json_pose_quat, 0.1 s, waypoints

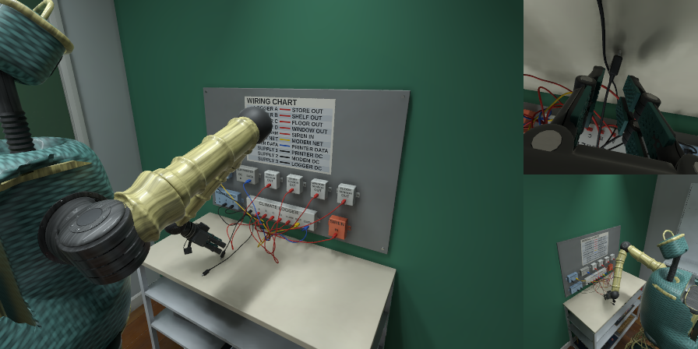R 608 0 73, 66 -27 -71, 37 93 0, 27. Camera -180 -747 766, 79 52 -34, 54 -84 -2
{"arm": {"position": [0.608, 0.000, 0.073], "rotation": [0.376, 0.176, 0.907, -0.074], "gripper": 0.027}}

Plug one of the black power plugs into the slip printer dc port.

{"arm": {"position": [0.610, -0.001, 0.070]}}
